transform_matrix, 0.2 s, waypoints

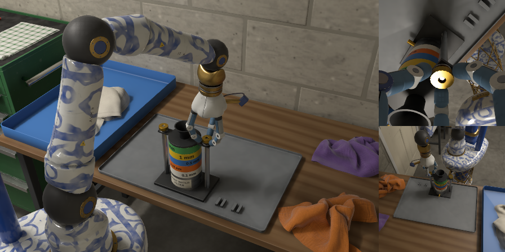R 470 38 201, -3 6 -100, -87 -49 0, 27, tips 0 -22 147, 19 12 146, -19 10 147. Base. Camera -129 -690 912, 49 65 -58, 79 -61 -3
matrix: 0.492 -0.870 -0.029 0.470 -0.868 -0.493 0.061 0.038 -0.067 -0.005 -0.998 0.201; gripper: 0.027; thumb: 0.000 -0.022 0.147; index: 0.019 0.012 0.146; middle: -0.019 0.010 0.147
base: 0.000 0.000 0.000

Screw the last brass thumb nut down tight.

matrix: 0.988 -0.153 -0.031 0.470 -0.151 -0.986 0.066 0.038 -0.041 -0.061 -0.997 0.208; gripper: 0.031; thumb: 0.000 -0.024 0.147; index: 0.020 0.012 0.146; middle: -0.022 0.012 0.146
base: 0.001 0.000 0.000
